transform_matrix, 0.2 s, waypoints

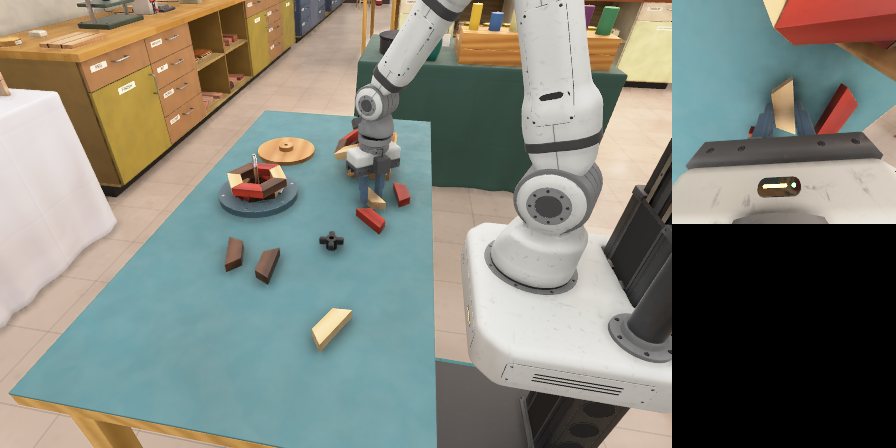R 385 -158 18, 0 0 -100, -79 -61 0, 27. Base. Camera 313 629 513, 16 -79 -59, -98 -19 0
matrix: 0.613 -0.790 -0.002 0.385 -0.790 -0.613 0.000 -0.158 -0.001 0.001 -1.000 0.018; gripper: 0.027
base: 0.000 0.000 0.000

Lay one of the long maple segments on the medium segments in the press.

matrix: 0.615 -0.789 -0.002 0.385 -0.789 -0.615 0.000 -0.158 -0.001 0.001 -1.000 0.018; gripper: 0.000
